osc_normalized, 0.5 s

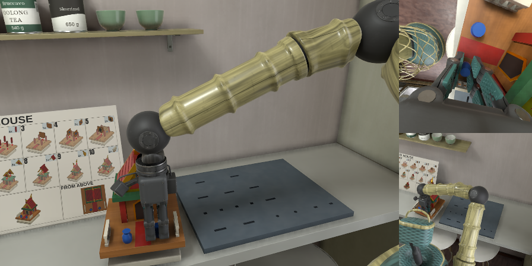R 540 250 94, 0 0 -100, 100 -7 0, 18. Camera -17 289 535, 90 -23 -36, -25 -97 -2

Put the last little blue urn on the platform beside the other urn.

[-0.002, -0.003, -0.065, 0.000, 0.000, 0.000, 1.00]
